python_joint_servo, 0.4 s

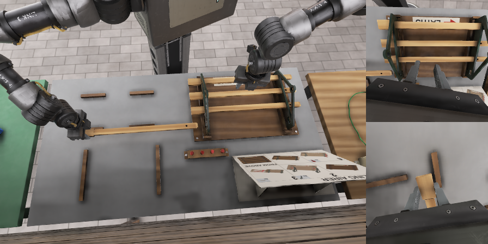R joints 78 99 -116 121 -55 -17 39, 206 -559 72, -1 -1 -100, -92 40 0, 35. L joints 107 6 -111 116 -69 17 161, 389 79 228, -14 11 -98, 60 80 0, 36. Torso joints 832. Base. Camera 636 -341 920, -31 19 -93, 48 88 2
right.servo_j([1.354, 1.732, -2.030, 2.107, -0.965, -0.301, 0.689])
right.gripper.move(0.035)
left.servo_j([1.875, 0.104, -1.937, 2.031, -1.198, 0.298, 2.814])
left.gripper.move(0.036)
torso.move(0.832)
base.move(0.000, 0.000, 0.000)

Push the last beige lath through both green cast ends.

right.servo_j([1.347, 1.708, -2.033, 2.130, -0.961, -0.317, 0.731])
right.gripper.move(0.026)
left.servo_j([1.876, 0.104, -1.937, 2.034, -1.198, 0.297, 2.817])
